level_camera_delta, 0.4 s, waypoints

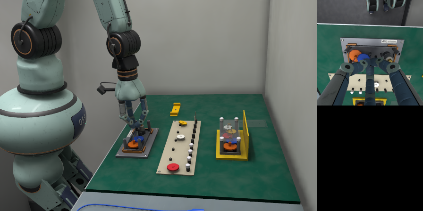R -112 401 841, 0 100 0, 63 0 78, 0, tips 0 -6 147, 7 4 147, -8 4 147. Base. Camera 475, -3 38 92, 100 8 0

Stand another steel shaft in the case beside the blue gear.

R500513499t500503499i495497498m504498499 B500500500
